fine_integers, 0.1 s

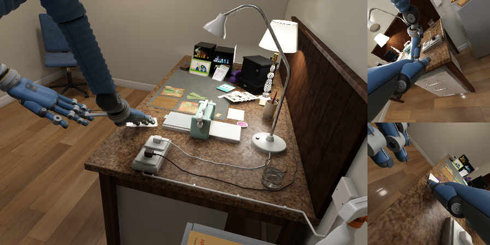R 714 -417 750, -2 -23 -97, 100 9 -4, 46, tips 92 165 118, 47 229 154, 8 245 163, -31 231 155. L 616 -83 827, 18 6 -98, -40 92 -2, 45, tips 92 -165 118, 47 -229 155, 8 -245 162, -30 -231 155. Camera -139 -806 1428, 85 17 -51, 24 -97 8
71419,-41669,75026,20119,22036,-2797,4566,9167,16537,11845,4675,22906,15432,790,24481,16298,-3071,23143,15535,61643,-8316,82730,-6085,28865,350,4532,9165,-16549,11841,4684,-22852,15483,754,-24489,16236,-3031,-23129,15490

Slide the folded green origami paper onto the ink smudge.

71017,-41643,77394,20142,22178,-3060,4423,9171,16532,11851,4621,22815,15552,990,24181,16498,-3074,23155,15522,61685,-8323,82729,-6085,28865,351,4484,9194,-16520,11919,4693,-22866,15466,757,-24485,16242,-3029,-23128,15489
